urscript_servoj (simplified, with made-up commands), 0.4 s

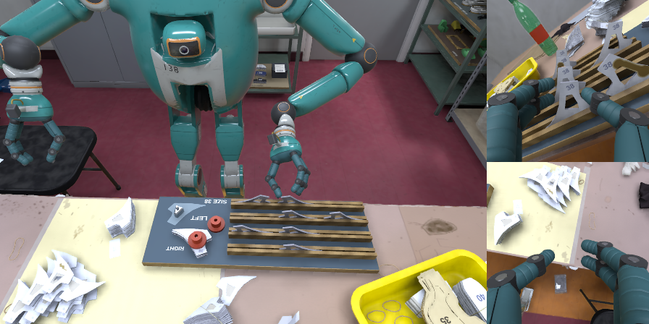R joints 23 66 -10 133 51 -88 123, 434 -321 187, 54 0 -84, 22 -96 14, 33, tips 0 -26 145, 12 25 146, -12 25 147. L joints 10 60 -47 126 -41 -58 148, 438 279 86, 96 2 -28, -14 -81 -57, 34, tips 0 26 145, 12 -25 146, -12 -25 146. Torso joints 481. Base. Camera 913 195 716, -67 -4 -74, -4 100 -1
right: servoj([0.4082, 1.1556, -0.1665, 2.3147, 0.8901, -1.5329, 2.1449])
right: rq_move(188)
right: set_thumb([0.000, -0.026, 0.145])
right: set_index([0.012, 0.025, 0.146])
right: set_middle([-0.012, 0.025, 0.147])
left: servoj([0.1699, 1.0404, -0.8163, 2.1970, -0.7087, -1.0078, 2.5796])
left: rq_move(187)
left: set_thumb([0.000, 0.026, 0.145])
left: set_index([0.012, -0.025, 0.146])
left: set_middle([-0.012, -0.025, 0.146])
set_torso([0.481])
set_base([0.000, 0.000, 0.0000])

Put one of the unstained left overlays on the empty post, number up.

right: rq_move(187)
left: servoj([0.1863, 1.0196, -0.8157, 2.1431, -0.7142, -0.9684, 2.5904])
left: rq_move(186)
